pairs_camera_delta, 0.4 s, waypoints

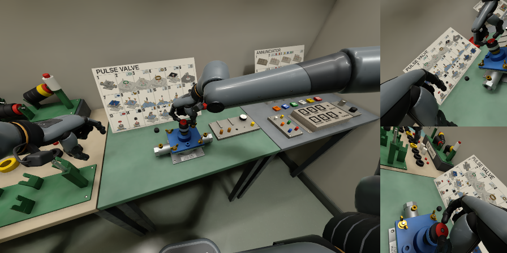R -24 -19 534, 2 71 70, -85 -35 39, 13, tips 18 26 108, 26 65 109, 6 45 65, -13 42 58. L -290 47 400, 3 56 83, -10 83 -55, 46, tips 17 -4 124, 27 -89 125, 6 -44 75, -13 -40 66. Base. Head -8 45. Camera 535, 0 -71 -71

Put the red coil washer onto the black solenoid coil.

R: position x=+0 y=+5 z=+5 grip=-13 thumb thumb_x=+1 thumb_y=+3 thumb_z=-2 index index_x=+0 index_y=-3 index_z=-1 middle middle_x=+0 middle_y=+0 middle_z=+0 ring ring_x=+0 ring_y=-1 ring_z=+1 | L: position x=+0 y=+0 z=+0 grip=+1 thumb thumb_x=+0 thumb_y=+0 thumb_z=+0 index index_x=+0 index_y=+0 index_z=+0 middle middle_x=+0 middle_y=+0 middle_z=+0 ring ring_x=+0 ring_y=+0 ring_z=+0 | base forward=+0 left=+0 turn_left=+0.0 | head pan=-0.1 tilt=+0.0
